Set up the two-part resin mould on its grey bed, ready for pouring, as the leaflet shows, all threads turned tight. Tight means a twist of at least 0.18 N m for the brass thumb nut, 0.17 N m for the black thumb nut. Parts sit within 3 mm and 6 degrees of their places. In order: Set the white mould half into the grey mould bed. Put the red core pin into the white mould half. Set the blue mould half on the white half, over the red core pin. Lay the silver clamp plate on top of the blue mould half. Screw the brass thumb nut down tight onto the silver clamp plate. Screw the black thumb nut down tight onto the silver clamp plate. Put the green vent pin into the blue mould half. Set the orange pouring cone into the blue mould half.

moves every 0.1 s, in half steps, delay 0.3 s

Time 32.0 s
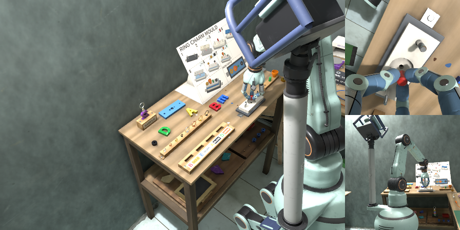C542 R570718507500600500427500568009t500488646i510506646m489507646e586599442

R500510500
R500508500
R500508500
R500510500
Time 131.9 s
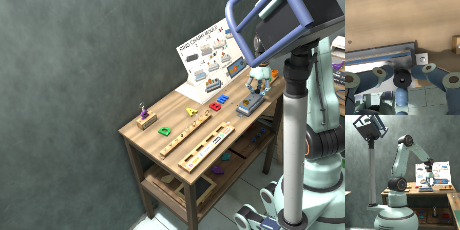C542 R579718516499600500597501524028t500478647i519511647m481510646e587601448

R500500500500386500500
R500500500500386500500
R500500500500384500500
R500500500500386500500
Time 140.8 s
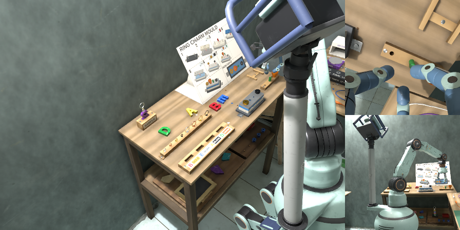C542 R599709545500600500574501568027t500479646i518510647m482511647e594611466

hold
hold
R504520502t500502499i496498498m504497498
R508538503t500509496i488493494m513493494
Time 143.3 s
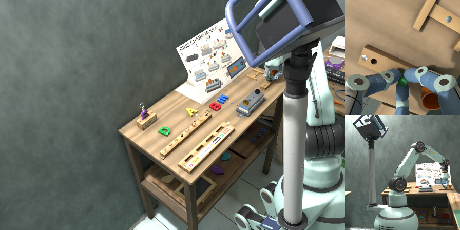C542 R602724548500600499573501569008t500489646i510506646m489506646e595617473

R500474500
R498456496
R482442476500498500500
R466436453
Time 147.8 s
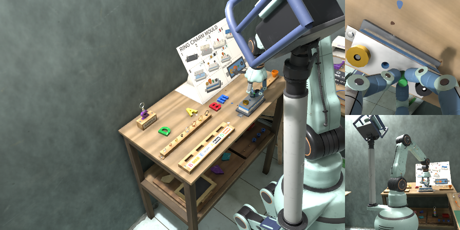C542 R573717509500600499569501572009t500488646i511506646m488506647e586599443

R516458521t500488500m490506500
R536462547500502500500
R557472573
R566484588500504500500
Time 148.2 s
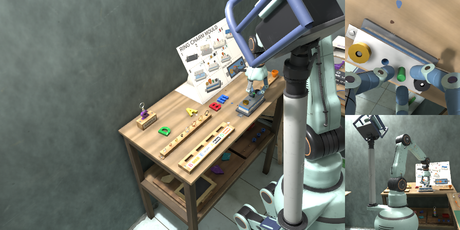C542 R573713510500600499569501573031t500476646i520511646m480511647e587599442

R569492590
R569498590502502500500
R569500590502502500500
R566500586502504498500
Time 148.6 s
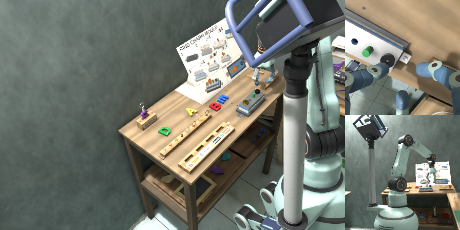C542 R584707524500600499570501571042t500471646i525514646m475514647e589601449

R562500581
R553504569
R539508553
R523516530
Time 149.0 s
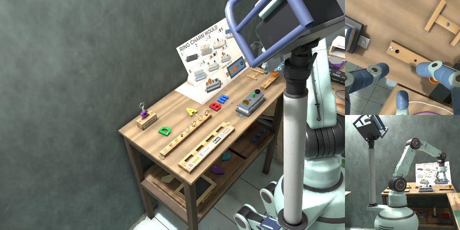C542 R599706544499600499572501570042t500471646i525514646m475514647e594610464

R509522511
R502516502
R500506500502500500500
hold
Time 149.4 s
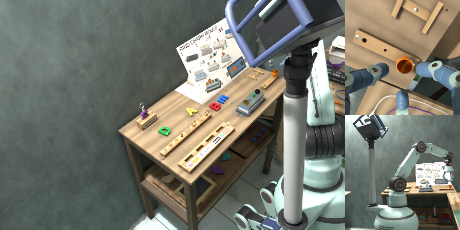C542 R608708556500600499572501569042t500471646i525515646m475514647e598618474

hold
R504518500
R508536501
R506540501
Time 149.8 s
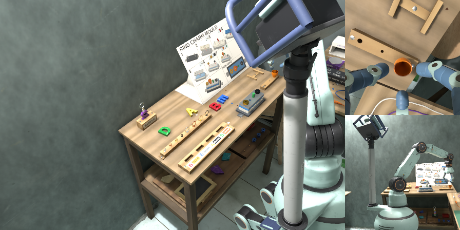C542 R608710556500600500572500569042t500471646i525515646m475514647e599618475

R502536500
R500528500
R500518500
R500510500
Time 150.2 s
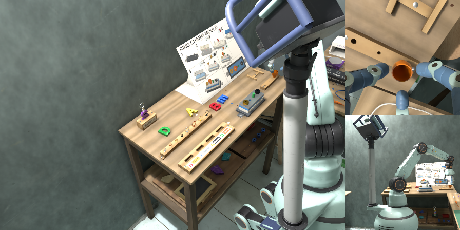C542 R609716556500600500572500569042t500471646i525515646m475514647e599620476

hold
hold
R500498500
hold
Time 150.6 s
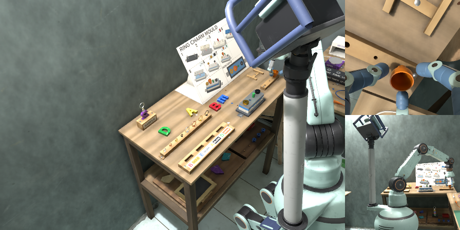C542 R609721556500600500572500569042t500471646i525515646m475514647e599621478

hold
Rt500510500i491495500m509495500
Rt500503500i496498499m505498499
Rt500503500i497498500m504498500
Rt500504500i496498500m504498500
Rt500504499i496498499m504498499
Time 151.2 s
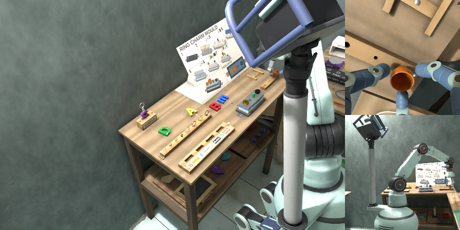C542 R609721556500600500572500569035t500475646i522513647m478513647e599621478

Rt500507498i492496497m508495497
Rt500507497i492495496m509494495
Rt500508497i491495496m510493495
R500498500
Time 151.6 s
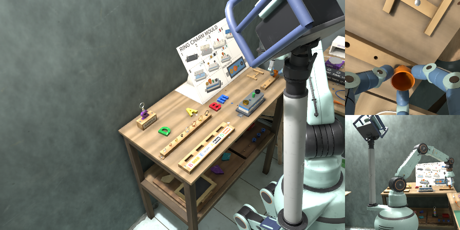C542 R609721556500600500572500569028t500478647i519511646m481512647e599621478

R500494500
R500480500500502500500
R500458498
R491438487
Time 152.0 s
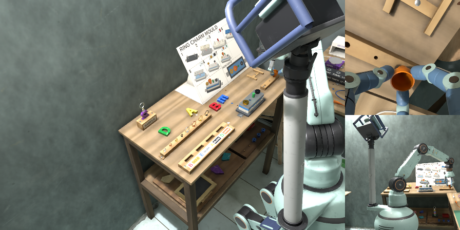C542 R609720556500600500572500569026t500479646i518510646m482511646e599621478

R475422466500502500500
R454426442
R441452423500504500500t500508497i491495496
R429478410m510493495
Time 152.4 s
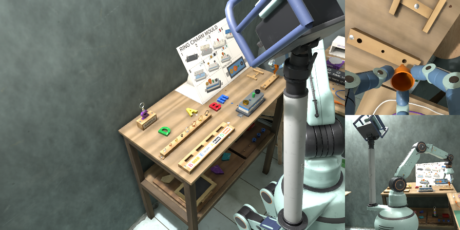C542 R608710554500600500573500569026t500479646i518510646m482511646e599618474

R429492408498504500500
R427498404498504500500
R427500404498504500500
R427502406498504502500
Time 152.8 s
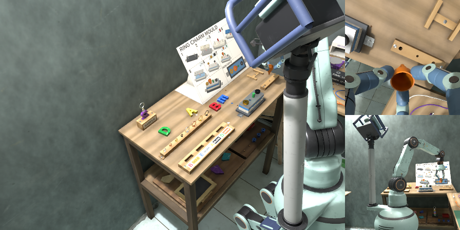C542 R595701537500600501574499567026t500479646i518510646m482511646e593606458

R429502410498504502500
R438510419
R450522436498502500500
R466530459
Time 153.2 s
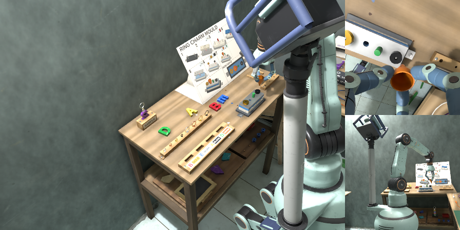C542 R579701516500600501577500564026t500479646i518510646m482511646e589598441

R484534481
R497526494
R500512500
hold
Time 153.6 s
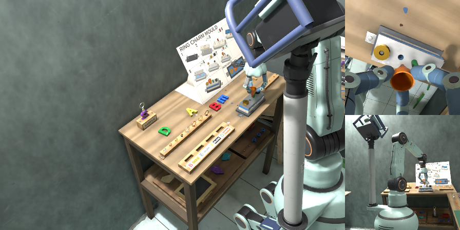C542 R569706504501600500577500563026t500479646i518510646m482511646e589596433

hold
hold
R496502502500500502500
R492506505
R492506505500500504500
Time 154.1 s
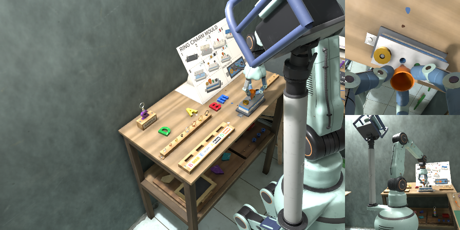C542 R569708503500600500577500563026t500479646i518510646m482511646e588596434

R496504502
R500504500
R500506500
R500510500
